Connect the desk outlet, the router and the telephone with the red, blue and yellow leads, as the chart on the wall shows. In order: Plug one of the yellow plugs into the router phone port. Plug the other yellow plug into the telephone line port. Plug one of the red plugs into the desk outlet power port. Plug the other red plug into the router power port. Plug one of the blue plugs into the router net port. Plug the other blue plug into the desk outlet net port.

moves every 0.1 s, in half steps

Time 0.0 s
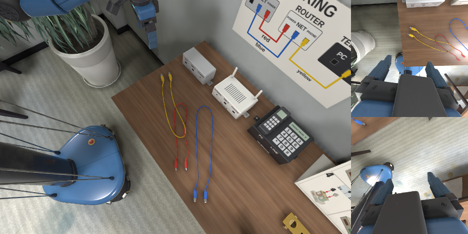C567 R483625179500600500541500409094e417581221 L468616376500600500541500409094e391572360

R500500500500500500460 L500500500500500500460
R497502515500500500460 L489504506500494500460
R491504536500500500460 L472512514500486500460
R486510564 L452524526500476500500
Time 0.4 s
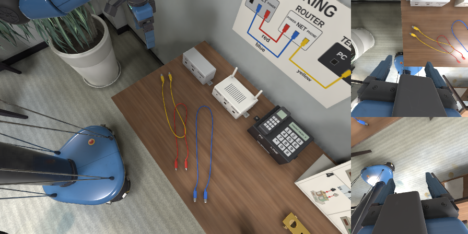C567 R482626184500600500541500409077e415582223 L464618378500600500548500412083e389574360

R482512585500500500460 L436532535500468500460
R478514596500500500463 L428536541500464500460
R479514598 L428538541500462500472
R481516598 L428538539500462500500
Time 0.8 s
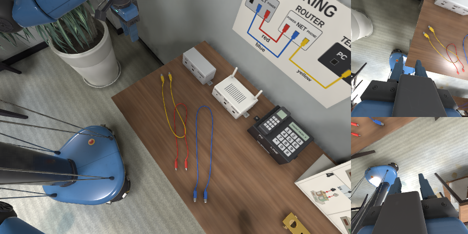C567 R478629205500600499541499409041e407589234 L449626387500600500570500429034e376582361

R482516595 L430536536500462500500
R480516596 L430536536500462500500
R481516598 L430536536500462500500
R481516598 L428536539500464500500
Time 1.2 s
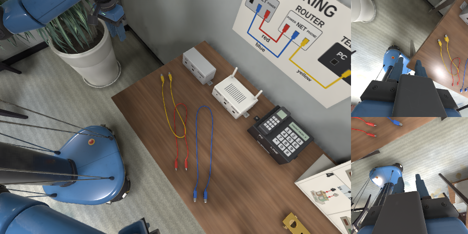C567 R474632226500600499541500409033e399592242 L434634395500600500588499452034e363588361

R480516596 L428536539500464502500
R480516596 L439532532500468502500
R481516598 L456524525500476500500
R481516598 L472514516500486500500
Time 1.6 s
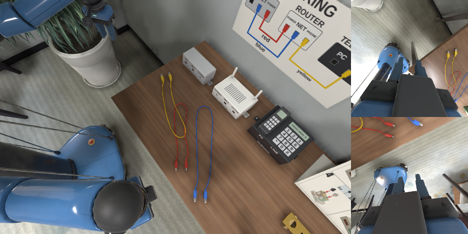C567 R469636248500600499541499409033e392594248 L422641402500600499596500471034e354592361

R480516596
R482516595
R482516597
R481516598
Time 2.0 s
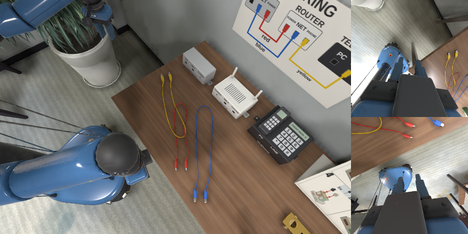C567 R465639269500600499541499409033e389595251 L421641402500600500596500472034e353592360

R480514596
R483512581
R490508561
R493506536
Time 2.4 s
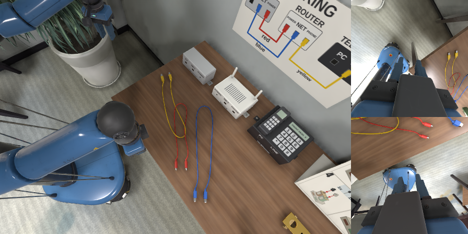C567 R462642285500600499541499409033e389594254 L421641402500600500596500472034e353592360

R499502515
R500500502
hold
hold
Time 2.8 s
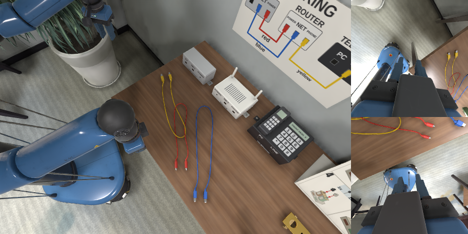C567 R462642286500600500541500409033e389594254 L421641402500600500596500472034e353592360

B501498501
B504494502
B509487504
B514480506
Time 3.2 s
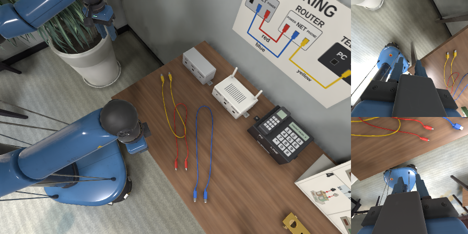C567 R465642285500600500542500409033e392594253 L423641401500600499596499473034e356592359

B518474508
B521469509
L504500497 B525464511
B528459512
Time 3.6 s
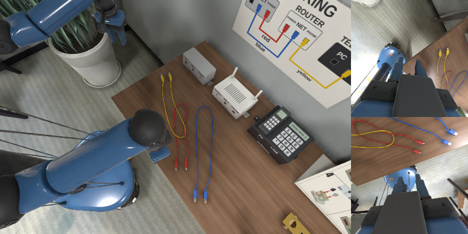C567 R481642280500600500544500410033e407594246 L436641394500600500597500476034e368592351

B531455514
B533452515
B535449516
B536447516
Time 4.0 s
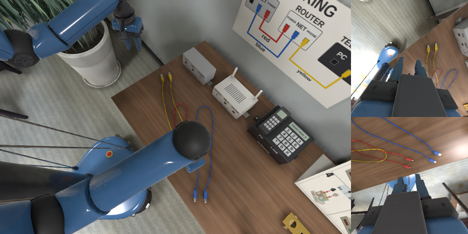C567 R504642273500600500548500413033e431594237 L453641385500600500598500481034e387592339

B537447516
B537446516
B537446517
B536448517
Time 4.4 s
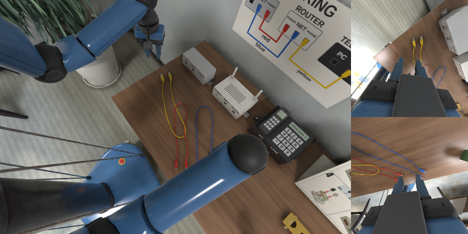C567 R529642267500600500553500415033e458594227 L473641376500600500599500486034e409592327

B535450516
B533452514
B530456513
B527461512
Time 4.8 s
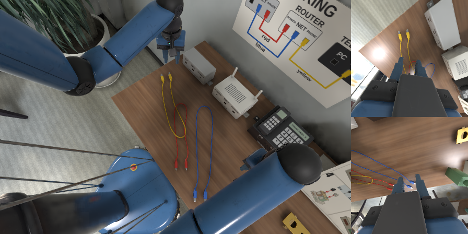C567 R552642262500600500556500417033e483594219 L491641369500600500599500490034e429592317

B524465511
B521470509
B517476508
B512482506
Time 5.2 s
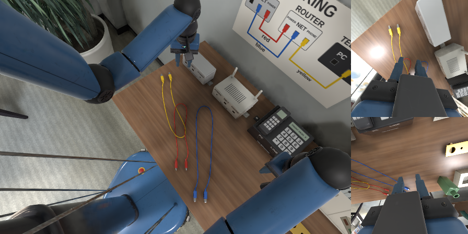C567 R565642261500600500559500419033e499594215 L501641366500600500600500493034e442592312

B508488504
B504494501
hold
hold
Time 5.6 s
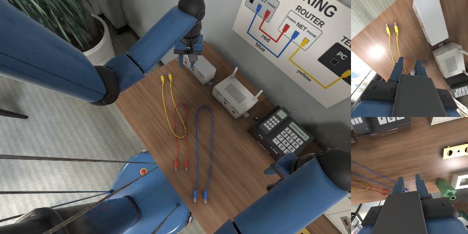C567 R567642260500600500559500419033e503594214 L503641365500600500600500493034e446592310

hold
hold
hold
hold
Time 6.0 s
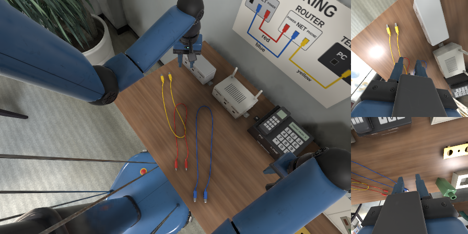C567 R567642260500600500559500419033e503594214 L503641365500600500600500493034e445592310

R500506500e500506500 L500506500e500506500
R498520500e500520500 L498520500e500520500
R498536500e500534500 L498536500e500534500
R500548500e500540500 L500548500e500540500
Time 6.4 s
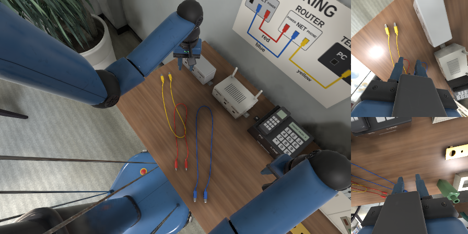C567 R567648260500600500559500419033e503598214 L503647365500600500600500493034e445596310

R500548500e500540500 L500550500e500542498
R500544500e500540500 L502544500e500540500
R500540500e500540500 L500538500e500540500
R500538498e500540500 L500536500e500540500
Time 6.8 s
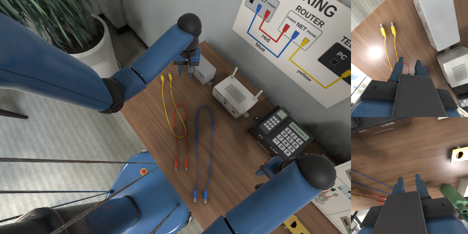C567 R567658260500600500559500419033e503607214 L503657365500600500600500493034e445605310

R500536498e500540500 L498538498e500540500
R500528500e500540500 L500530498e500540500
R500514500e502530502 L500514500e500530502
hold
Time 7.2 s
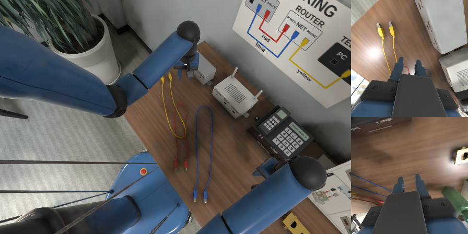C567 R567663260500600500559500419033e503615214 L503662365500600500600500493034e445613310

hold
hold
hold
R484500523505498503500 L487508515500494500500
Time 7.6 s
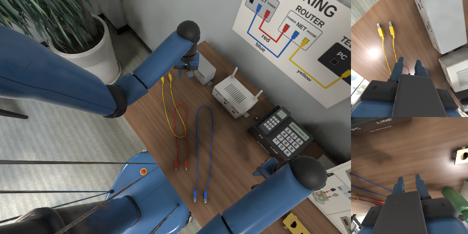C567 R567663261500600500559501419033e503615214 L503662365500600500600500493034e445613310

R469498551510494508500 L472516532500486500500
R455496574514490511500 L457524551500478500500
R444494588519488515500 L449532563500472500500
R439494594520488517500 L445538564500470500500
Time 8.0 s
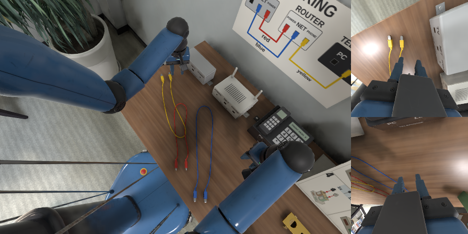C567 R556662278490599512564515425033e503615217 L493668377500600499599500511034e444612314

R439494594520488518500 L448540559502474500500
R439494594520488518500 L462536544502480500500
R439494596520488518500 L475528527502486502500
R439492596520490518500 L488516513
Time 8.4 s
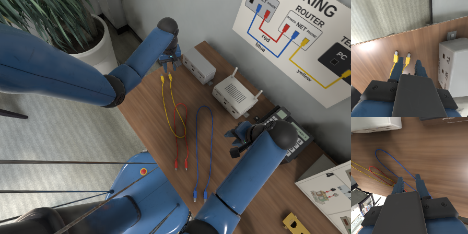C567 R543661299475594524567534434033e506614223 L486675385500600500597500525034e443612318

R439492594520488518500 L497504505500498500500
R439492594518488521500
R439492594518488521500
R439492594518488521500
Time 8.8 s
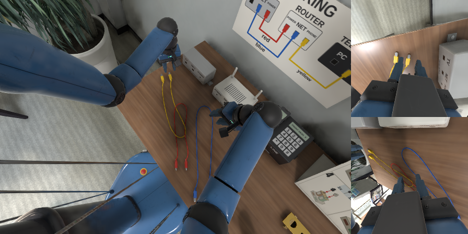C567 R530659319459585532566552446033e509611232 L485675386500600500597500525034e443611318

R439490592516488521500
R441490591516490521500
R444490587516490519500
R453492570513492516500
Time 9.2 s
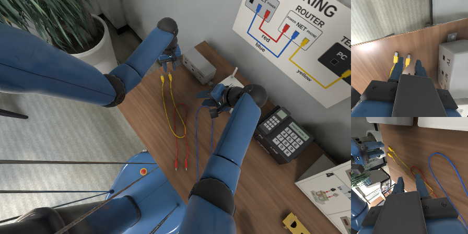C567 R517658338444574537561567458033e512605245 L485675386500600500597500525034e443611318

R467494549508494511500
R483496526505496507500
hold
hold
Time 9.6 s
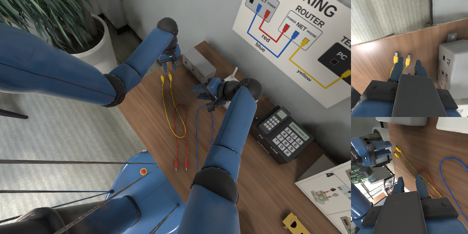C567 R514657343440571538559571462033e513601251 L485675386500600500597500525034e443611318

hold
hold
hold
L498512498
L498526498
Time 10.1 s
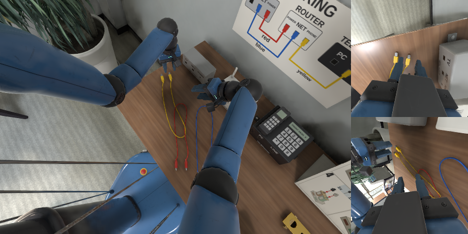C567 R514657343440570539559571462033e513601250 L485676386500600500597500525034e443611318

L498538498
L498540498
L498534498
L500524500502502500467
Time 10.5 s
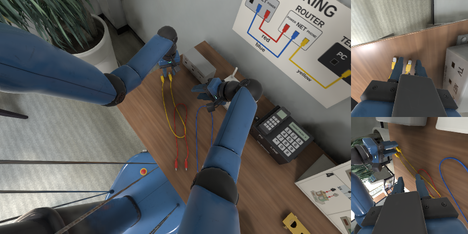C567 R514657343440570539559571462033e513601250 L485685385500600499597500525034e443611319

L500512500
L500504498500500500500
hold
L500500500
